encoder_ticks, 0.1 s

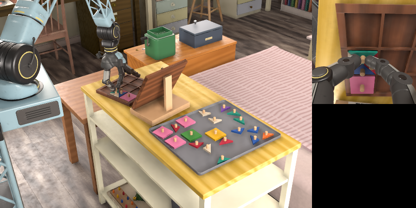R joints -38 44 -1 117 -3 19 17, 508 338 50, 2 -3 -100, 92 38 1, 5, tips 0 -17 176, 30 126 156, 0 11 179, -30 126 156. Torso joints 575. Base. Camera -34 -1352 983, 35 79 -51, 90 -43 -4
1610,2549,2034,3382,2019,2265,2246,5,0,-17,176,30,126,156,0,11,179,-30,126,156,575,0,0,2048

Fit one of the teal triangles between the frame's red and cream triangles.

1619,2553,2041,3382,2020,2258,2241,0,0,-12,174,30,128,154,0,1,175,-30,128,153,575,0,0,2048
